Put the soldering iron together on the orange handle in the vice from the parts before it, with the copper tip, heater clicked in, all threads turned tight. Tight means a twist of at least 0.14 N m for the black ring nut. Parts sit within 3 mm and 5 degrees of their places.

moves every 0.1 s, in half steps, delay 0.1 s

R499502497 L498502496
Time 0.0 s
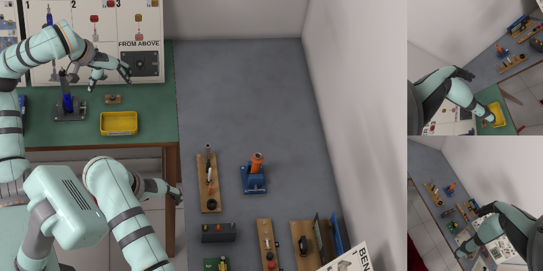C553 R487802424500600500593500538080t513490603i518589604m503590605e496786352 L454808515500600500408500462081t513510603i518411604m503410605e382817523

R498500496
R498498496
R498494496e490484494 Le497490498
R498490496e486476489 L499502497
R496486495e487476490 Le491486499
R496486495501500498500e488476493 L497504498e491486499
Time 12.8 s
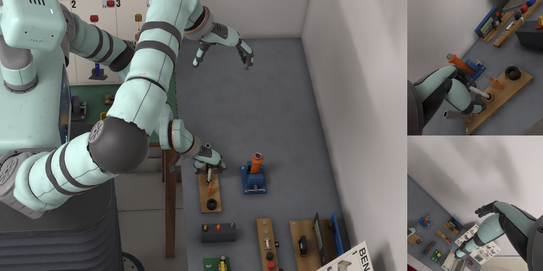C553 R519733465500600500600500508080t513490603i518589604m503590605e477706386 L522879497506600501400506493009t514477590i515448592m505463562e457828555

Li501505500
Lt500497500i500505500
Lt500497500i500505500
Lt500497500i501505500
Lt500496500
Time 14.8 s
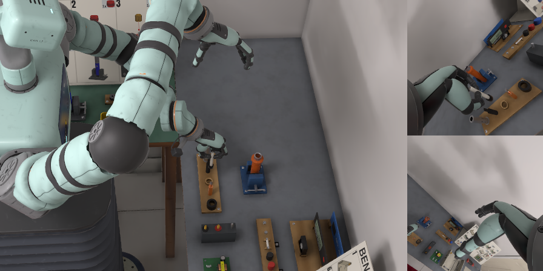C553 R519733465500600500600500508080t513490603i518589604m503590605e477706386 L523858498506600501401506492000t515472590i516456592m505463556e461823557

L563446503
L574470505m500499499
L571488505
L563500507
L554506507e509478517
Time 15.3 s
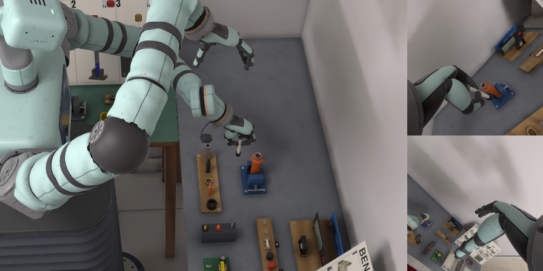C553 R519734465500600500600500508080t513490603i518589604m503590605e477706386 L542848500505600501400505492000t515472590i516456592m505462555e472815554

L545508503e505480515
L536508503
L528506500
L519506500
L510504499
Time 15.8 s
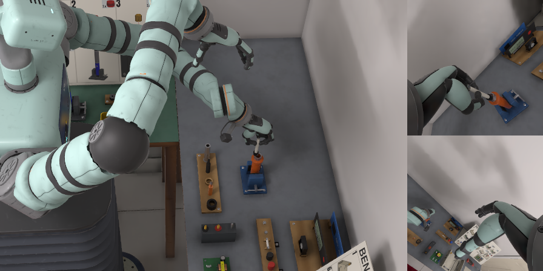C553 R519734465500600500600500508080t513490603i518589604m503590605e477706386 L553849502505600501400506492000t515472590i516456592m505462554e477811551

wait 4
L499502497
hold
hold
L499504497
L501506498
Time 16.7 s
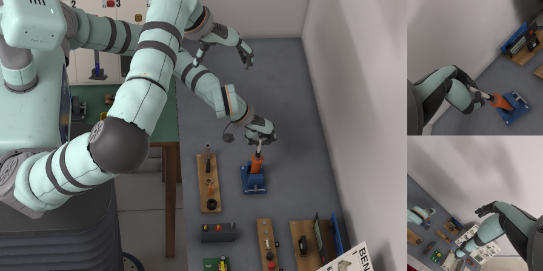C553 R519733465500600500600500508080t513490603i518589604m503590605e477706386 L554849502506600501400506492000t515472590i516456592m505462554e477811550

L501510498
L499512497
L498512496
L498512496
L499510497
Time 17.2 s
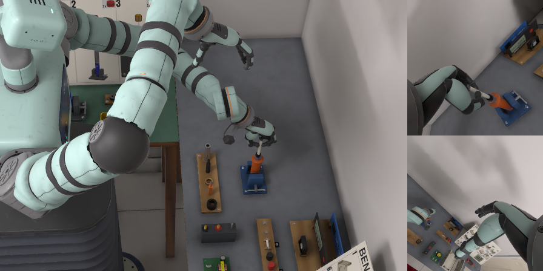C553 R519733465500600500600500508080t513490603i518589604m503590605e477706386 L554852502506600501400506492000t515472590i516456592m505462554e477811550

L499508497
L498506496
hold
hold
L498504499t500493497i501506496
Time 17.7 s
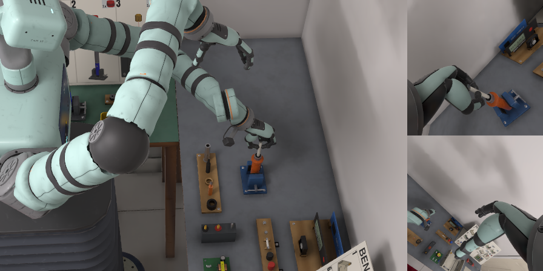C553 R519733465500600500600500508080t513490603i518589604m503590605e477706386 L554854502506600501400506492000t515472590i516456592m505462554e477812550

L498506499t501486494i503513492m500501501
L499508497t503479488i505519485
L499510497t503477486i505520483m500500499
L499514497t503477485i505521482
L498518499
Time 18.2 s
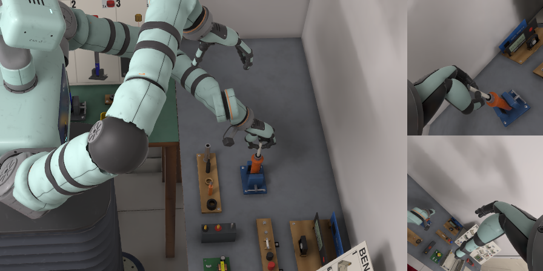C553 R519733465500600500600500508080t513490603i518589604m503590605e477706386 L554854502506600501401506492000t515472590i516456592m505463555e477812550

L498520499m500500499
L499520497
R502502497 L499520497
hold
L499514497
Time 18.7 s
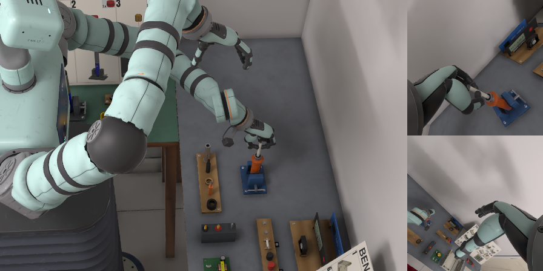C553 R518733465500600500600500508080t513490603i518589604m503590605e477706386 L554854502506600501401506492000t515471590i516456592m505463553e477812549

L499508497
L499504497
L499500497
L499496497
L499496497
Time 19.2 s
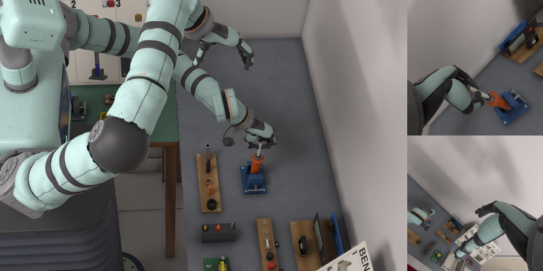C553 R519733466500600500600500508080t513490603i518589604m503590605e477706386 L554854502506600501400506492000t515471591i516456592m505463553e477812550

L499496497
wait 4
Lt501487493i502512492
L499498497t500500499i500501500
Lt500501500i500499500
L499494497t500502500i500498500
L498486496t500502500i500497500
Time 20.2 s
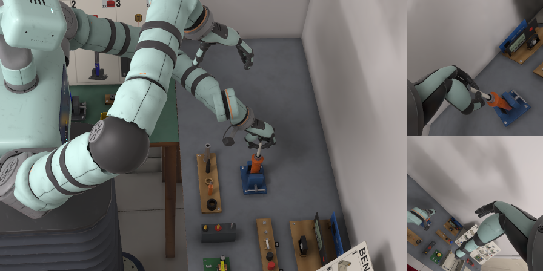C553 R519733465500600500600500508080t513490603i518589604m503590605e477706386 L554853502506600501401506492001t515473591i516456593m505463553e477812550

L498476496t500502499i499497500
L495454497t500507499i499490499m500501503
L486438492t499511499i498486498m500501506e499476537
L455458478496500500500t498511501i498485499m500501506
L424490467490502501500t499506500m500500505
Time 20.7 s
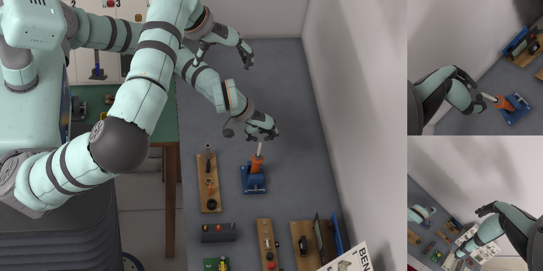C553 R519733466500600500600500508080t513490603i518589604m503590605e477706386 L553843502506600501401506492013t515480591i515446592m505464556e479809551

L410516460488502500500t499501500i499495500m500500504
L406536458488500500500
L414554460490500501500
L429566467492502502500
L448572474495502501500e448526529
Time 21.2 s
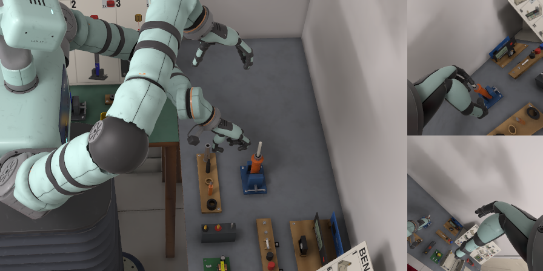C553 R519733466500600500600500508080t513490603i518589604m503590605e477706386 L531847492508599490401507492022t513485591i513436592m505464562e468819554

L466572482495500501500
L481566489
L490558494
L495548497
L498538496
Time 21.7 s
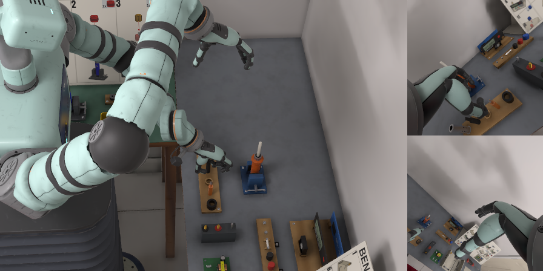C553 R519733465500600500600500508080t513490603i518589604m503590605e477706386 L523866488507599487400506492022t513485591i513436592m505464562e460827553

L499524497
L499514497
L499508497
hold
hold
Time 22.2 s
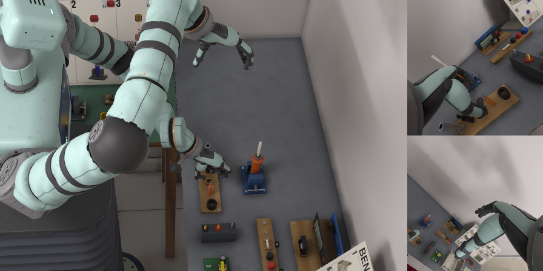C553 R519733465500600500600500508080t513490603i518589604m503590605e477706386 L523872488507599487400506493022t513485591i513436592m505464562e458828552

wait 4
L497508498t501495500i501505500
L497516498
L498528499t501495500i501505500e490492524
L498540499i500505500e490494524
L498544499i500505500
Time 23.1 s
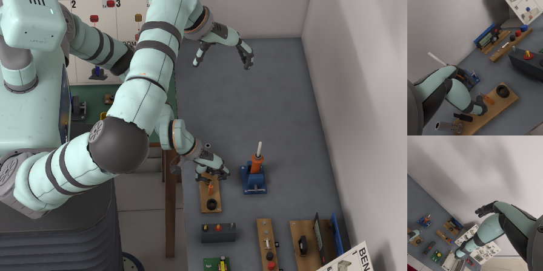C553 R519733465500600500600500508080t513490603i518589604m503590605e477706386 L522875488507599487400506493016t514481591i514441592m505464562e458829552

L498542496t500498500i501505500
L498532496t500498500i501505500
L499520497t500497500i501505500
L499510497t500496500i500505500
Lt500496500i500505500
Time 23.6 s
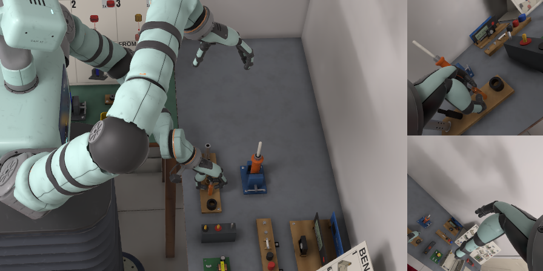C553 R519733465500600500600500508080t513490603i518589604m503590605e477706386 L523884488507599487400506492009t514477591i515448592m505464562e457830550

Lt500496500i500505500
Lt500497499i501505499
Lt500500498i500502498
Lt501498498i501504497m500500498
Li501503498m500500497
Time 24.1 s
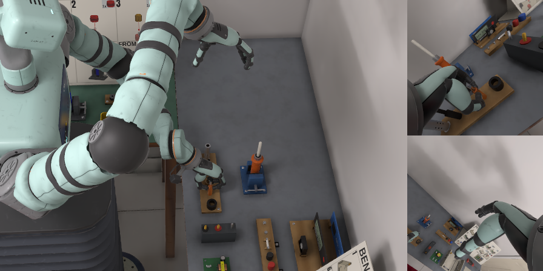C553 R519733465500600500600500508080t513490603i518589604m503590605e477706386 L522885488507599487400506492004t514474591i515453592m506464562e457831550

Lt501496499i501504499
Lt500496499m500500497
Lm500500497
L499500497t500495498i500504498
L499490497m500500497
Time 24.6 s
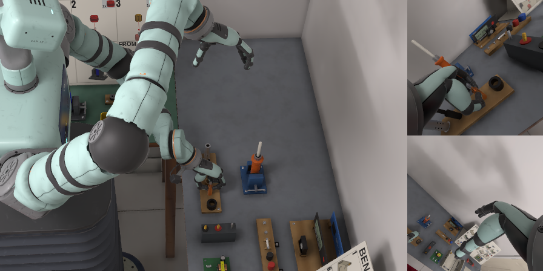C553 R519733465500600500600500508080t513490603i518589604m503590605e477706386 L523885488507599487400506492003t515474591i516454592m506464558e457831550

L498476499
L498456499
L498434496e503476537
L498416496t501496499m500499499e510470538
L499404497e511470537
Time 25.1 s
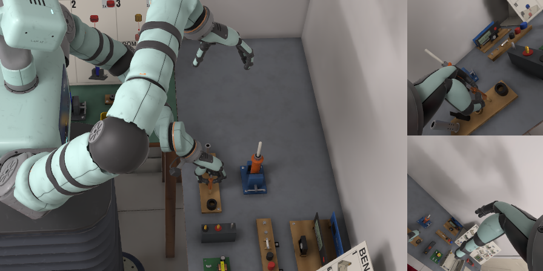C553 R519733466500600500600500508080t513490603i518589604m503590605e477706386 L522874488507599486400506492003t514474590i515453592m506464555e458829552

L502400497e514470532
L507402500e518468529
L522406506e524460530
L541414513e527452533
L559438522
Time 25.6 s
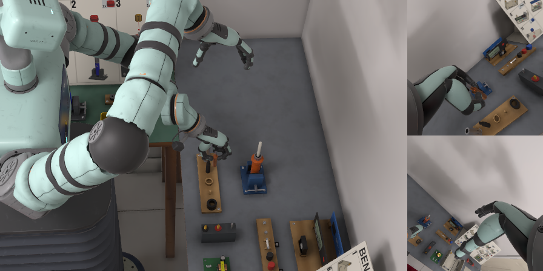C553 R519733465500600500600500508080t513490603i518589604m503590605e477706386 L525847489507599486400506493003t515474591i515454592m506463554e466821554

L572464527
L572486527
L566500526
L556506524
L547508519
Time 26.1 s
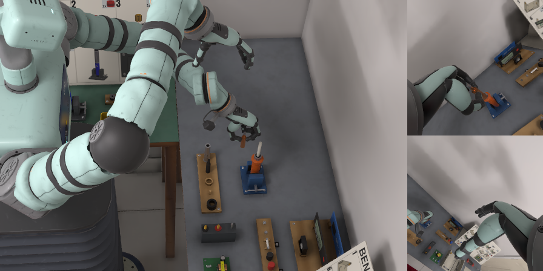C553 R519733466500600500600500508080t513490603i518589604m503590605e477706386 L543838497506599487400505493003t515474591i515454592m506463554e474812555

L537508513
L527508509
L518506506
L511502502
hold
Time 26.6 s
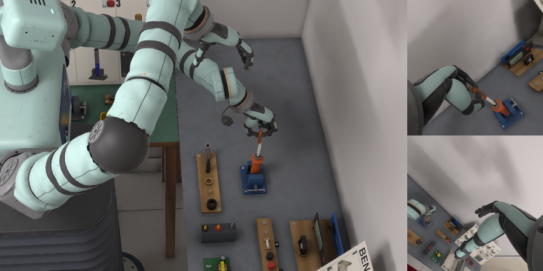C553 R519733465500600500600500508080t513490603i518589604m503590605e477706386 L553840502507599486400506493003t515474591i515454592m506463554e476810554

L499502497
hold
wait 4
L497502498503500499500
L498506499
L499510497
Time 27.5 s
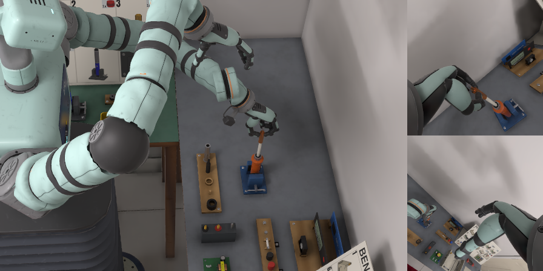C553 R519733465500600500600500508080t513490603i518589604m503590605e477706386 L554840502507599487400506493003t515474591i515454592m506463554e476810554

L498514496
L498518496
L498522496
L499526497
L499530497
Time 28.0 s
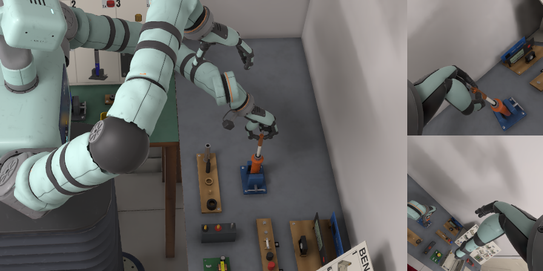C553 R519733465500600500600500508080t513490603i518589604m503590605e477706386 L554844502507599488400506493003t515474591i515454592m506463554e475811554

L498524496
L498514496
hold
hold
hold
